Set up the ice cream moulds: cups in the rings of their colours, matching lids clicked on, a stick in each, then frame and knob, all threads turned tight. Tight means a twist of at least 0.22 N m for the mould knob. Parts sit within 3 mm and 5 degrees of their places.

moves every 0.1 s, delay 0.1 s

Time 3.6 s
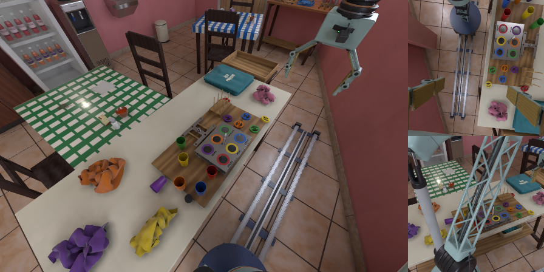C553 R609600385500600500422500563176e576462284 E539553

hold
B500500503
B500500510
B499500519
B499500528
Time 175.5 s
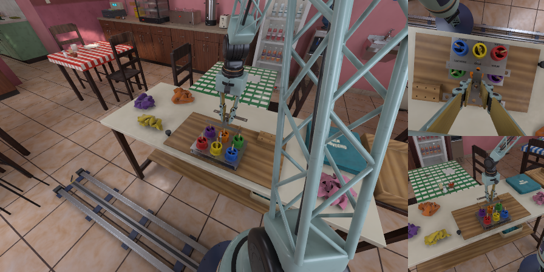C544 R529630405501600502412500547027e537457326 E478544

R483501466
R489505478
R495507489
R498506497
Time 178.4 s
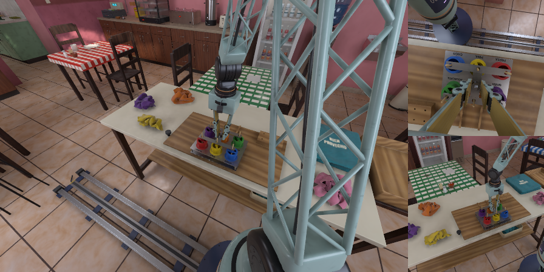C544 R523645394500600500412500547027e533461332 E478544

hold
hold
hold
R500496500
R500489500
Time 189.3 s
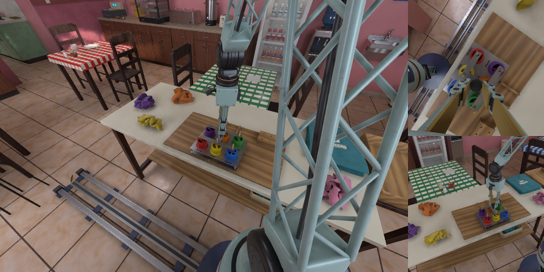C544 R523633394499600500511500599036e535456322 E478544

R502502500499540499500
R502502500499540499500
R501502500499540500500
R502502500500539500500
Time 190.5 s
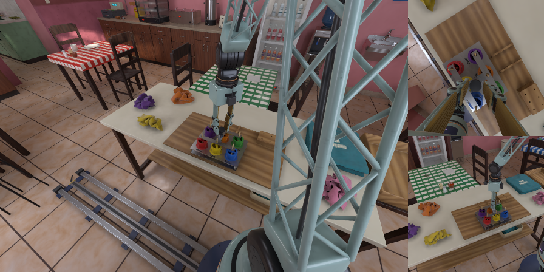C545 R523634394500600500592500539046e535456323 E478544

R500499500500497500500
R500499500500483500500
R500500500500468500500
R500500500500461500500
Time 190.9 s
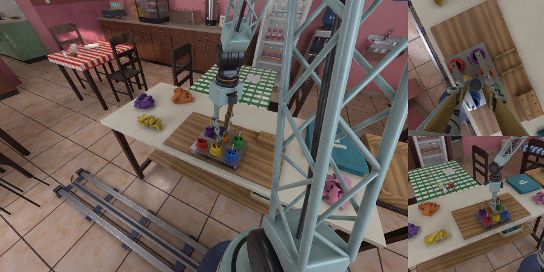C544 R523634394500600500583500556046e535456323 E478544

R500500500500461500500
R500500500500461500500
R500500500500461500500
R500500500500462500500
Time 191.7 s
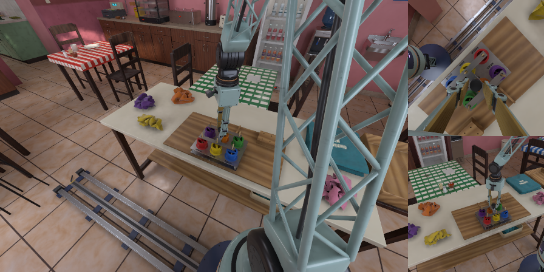C544 R523634394500600500469500595046e535456323 E478544

R500500500500461500500
R500500500500461500500
R501500500500461500500
R500500500500462500500
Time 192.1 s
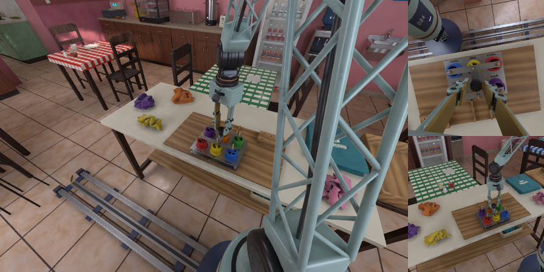C544 R523634394500600500425500566046e535456323 E478544

R500500500500462500500
R500500500500461499500
R500500500500461500500
R500500500500461500500
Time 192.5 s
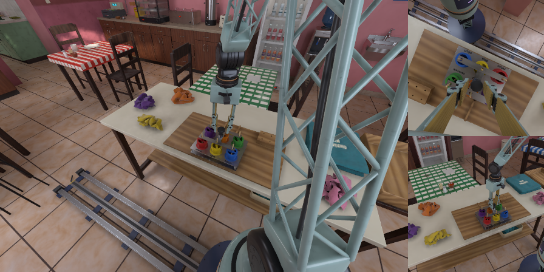C544 R523634394500600500401500511046e535456323 E478544

R501500500500461500500
R499500500500462500500
R500500500500462500500
R500500500500461500500
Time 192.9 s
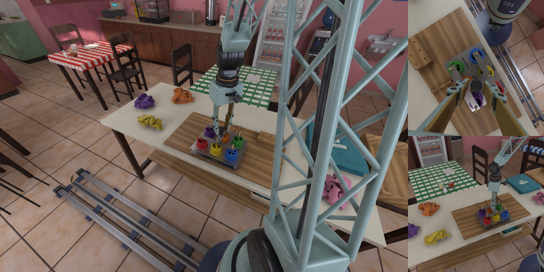C544 R523634394500600500412500452046e535456323 E478544

R500500500500461500500
R500500500500461500500
R500500500500461500500
R500500500500461500500
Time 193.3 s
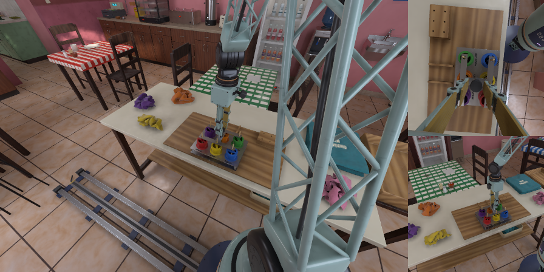C544 R523634394500600500463500407046e535456323 E478544

R500500500500461500500
R500500500500462500500
R500500500500462500500
R500500500500461500500
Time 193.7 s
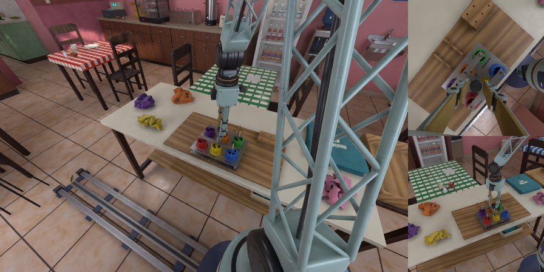C544 R523634394500600500515500401046e534456323 E478544

R500500500500461500500
R500500500500461500500
R500500500500461500500
R500500500500462500500
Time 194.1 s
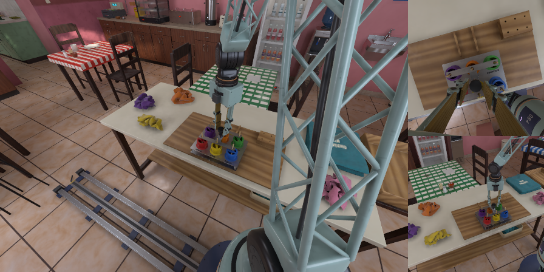C544 R523634394500600500574500433046e534456323 E478544

R500500500500462500500
R500500500500461501500
R500500500500466501500
R500500500500482500500
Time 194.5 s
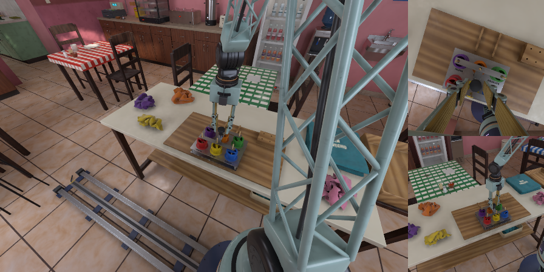C544 R523634394500600500599500484046e535456323 E478544

hold
R500500500500500500500
R500500500500500500460
R500500500500500500460
R500500500500500500460
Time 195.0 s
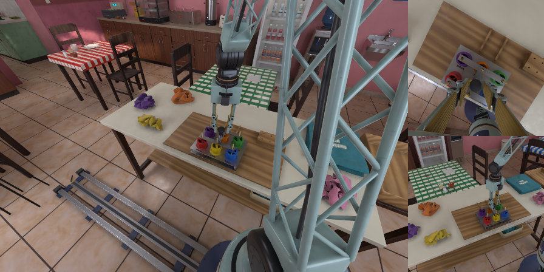C544 R523634394500600500599500489044e535456323 E478544

R500500500500500500461
R501500500
hold
R501500500500506500500
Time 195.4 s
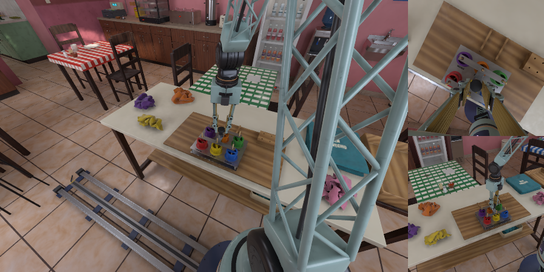C544 R523634394500600500599500489036e535456323 E478544

R501500500500521500500
R501500500500534500500
R501500500500539500500
R501500500500539500500
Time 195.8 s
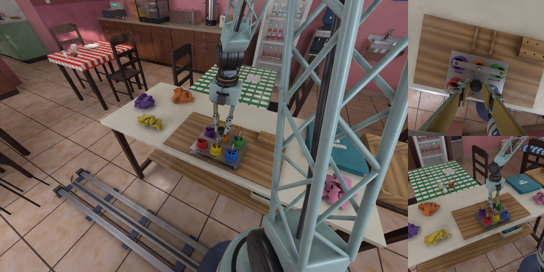C544 R523634394500600500585500447036e535456323 E478544

R501500500500539500500
R501500500500540500500
R501500500500540500500
R501500500500540500500
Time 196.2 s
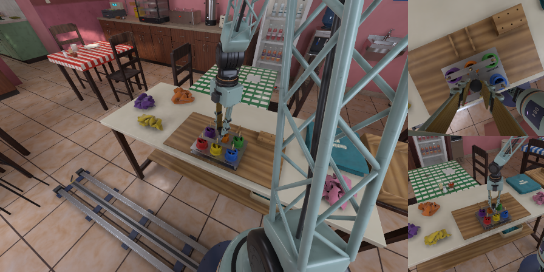C544 R523634394500600500540500408036e535456323 E478544

R501500500500540500500
R501500500500539500500
R501500500500539500500
R501500500500540500500
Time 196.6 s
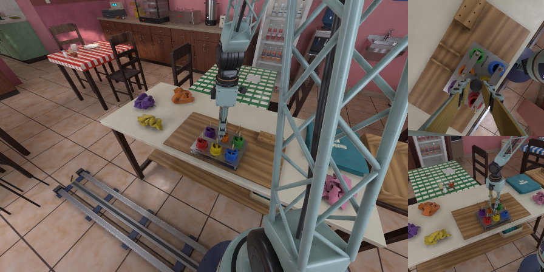C544 R523634394500600500480500402036e535456323 E478544

R501500500500540500500
R501500500500539500500
R501500500500539500500
R501500500500540500500
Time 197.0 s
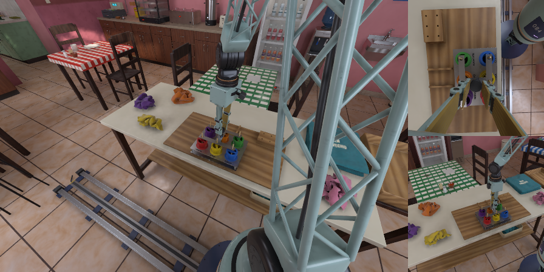C544 R523634394500600500428500431036e535456323 E478544

R501500500500540500500
R501500500500539500500
R501500500500539500500
R501500500500540500500
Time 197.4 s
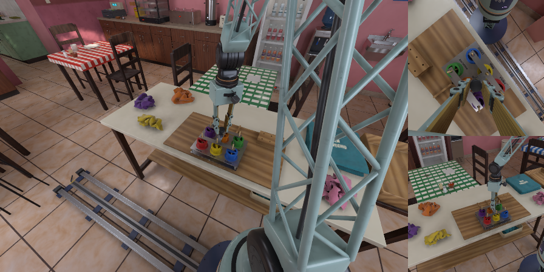C544 R523634394500600500401500485036e535456323 E478544

R501500500500540500500
R501500500500540500500
R501500500500539500500
R501500500500539500500
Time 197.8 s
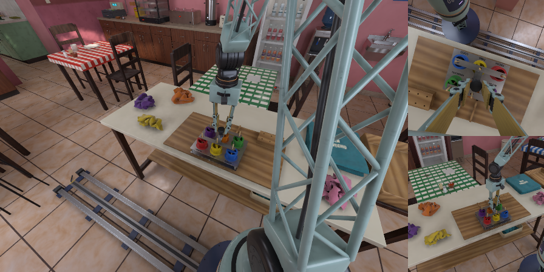C544 R523634394500600500410500544036e535456323 E478544

R501500500500540500500
R501500500500540500500
R501499500500540500500
R501499500500540500500
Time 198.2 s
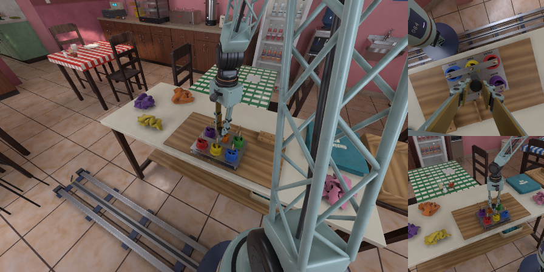C545 R523634394500600500452500588036e534456323 E478544

R501499500500539500500
R502499500500539500500
R502499500500540500500
R501499500500540500500
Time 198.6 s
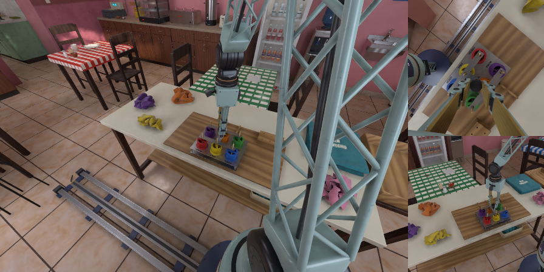C544 R523634394500600500511500599036e535456323 E478544

R501499500500540500500
R501499500500540500500
R502499500500539500500
R501499500500539500500
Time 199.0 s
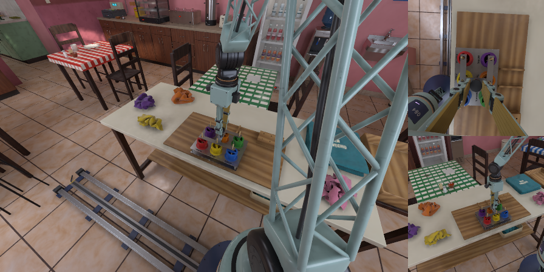C544 R523634394500600500566500575036e535456323 E478544

R501499500500540500500
R501499500500532500500
R501499500500516500500
hold
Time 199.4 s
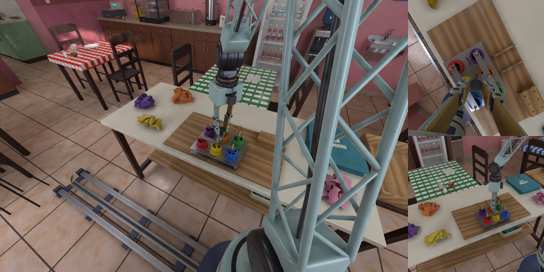C544 R523634394500600500591500540036e535456323 E478544

hold
R501499500500500500510
hold
hold
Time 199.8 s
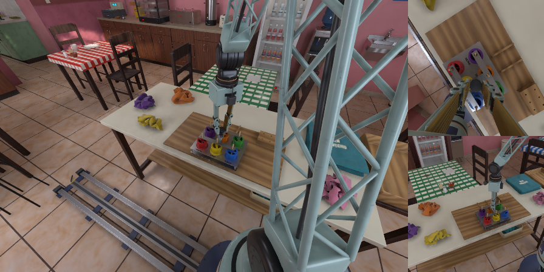C544 R523634394500600500592500540046e535456323 E478544

hold
R500500500500499500500
R500500500500485500500
R500500500500469500500
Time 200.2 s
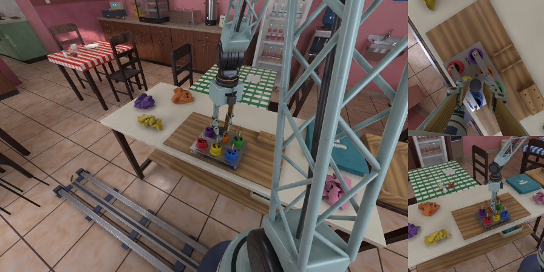C544 R523634394500600500588500548046e535456323 E478544

R500500500500462500500
R500500500500461500500
R500500500500461500500
R500500500500461500500
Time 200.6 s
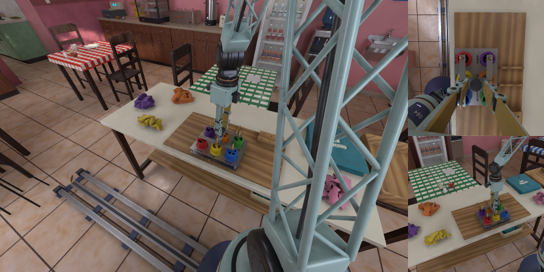C544 R523634394500600500545500589046e535456323 E478544

R500500500500461500500
R500500500500461500500
R500500500500461500500
R500500500500461500500
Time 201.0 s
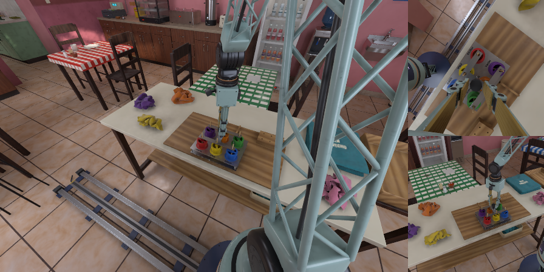C544 R523634394500600500485500599046e535456323 E478544

R500500500500461500500
R500500500500462500500
R500500500500462500500
R500500500500461500500
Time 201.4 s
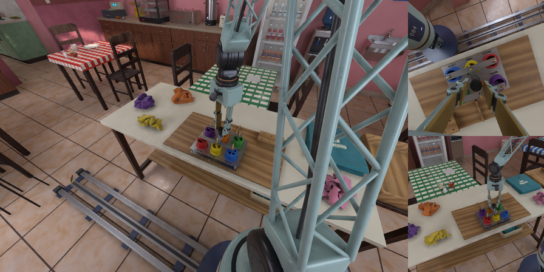C544 R523634394500600500437500578046e535456323 E478544

R500500500500461500500
R500500500500461500500
R500500500500462500500
R500500500500462500500
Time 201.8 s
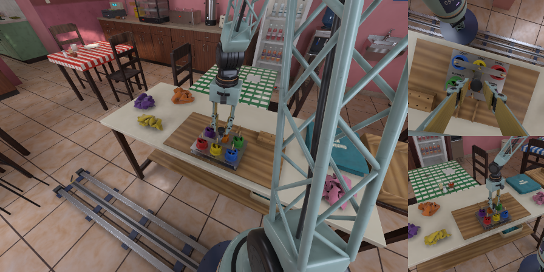C544 R523634394500600500404500528046e535456323 E478544

R500500500500461500500
R500500500500461500500
R500500500500461500500
R500500500500461500500
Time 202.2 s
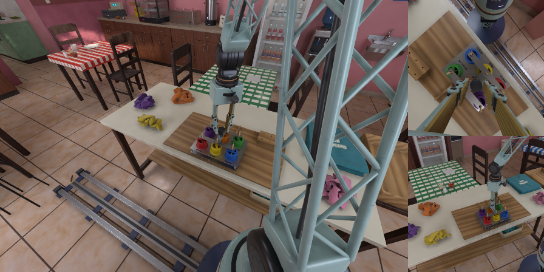C544 R523634394500600500405500468046e535456323 E478544

R500500500500461500500
R500500500500462500500
R500500500500462500500
R500500500500461500500
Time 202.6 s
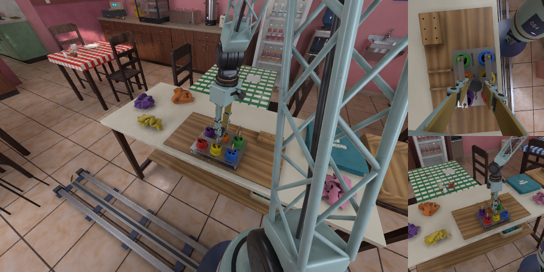C544 R523634394500600500447500415046e535456323 E478544

R500500500500461500500
R500500500500462500500
R500500500500461500500
R500500500500461500500
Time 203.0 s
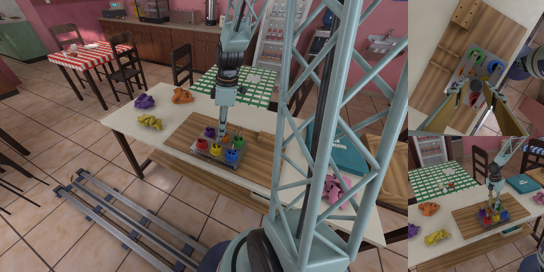C544 R523634394500600500505500400046e534456323 E478544

R500500500500461500500
R500500500500461500500
R500500500500461500500
R500500500500462500500
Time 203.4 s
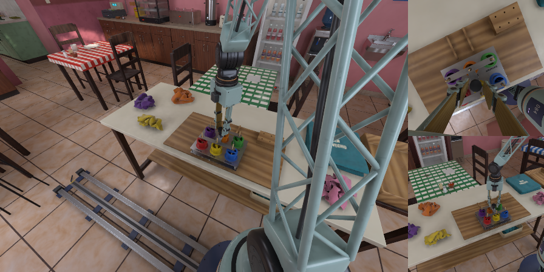C544 R523634394500600500556500417046e534456323 E478544

R500500500500462500500
R500500500500461501500
R500500500500461501500
R501500500500465500500
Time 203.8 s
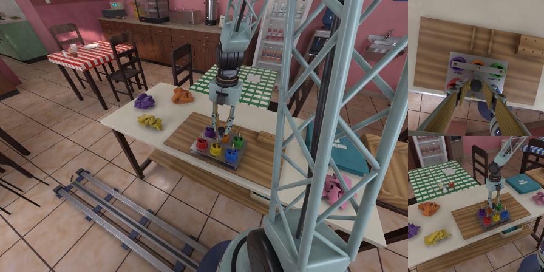C544 R523634394500600500596500471046e534456323 E478544

R500500500500480500500
hold
hold
R500500500500501500460
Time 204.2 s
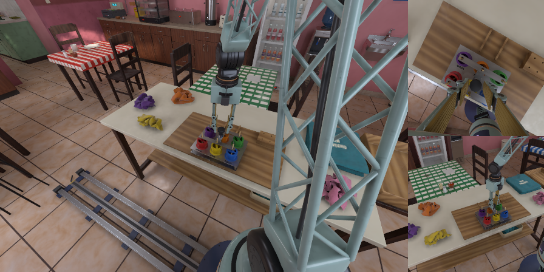C544 R523634394500600500599500488046e535456323 E478544

R500500500500500500460
R500500500500500500460
R500500500500500500460
R501500500500500500463
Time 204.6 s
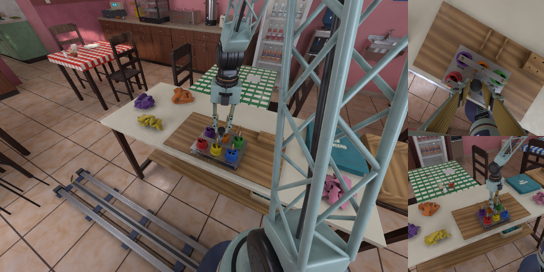C544 R523634394500600500599500488036e535456323 E478544

hold
R501500500500504500500
R501500500500519500500
R501500500500533500500
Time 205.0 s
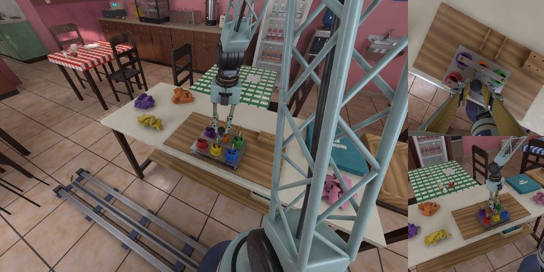C544 R523634394500600500598500482036e535456323 E478544

R501500500500538500500
R501500500500539500500
R501500500500540500500
R501500500500540499500
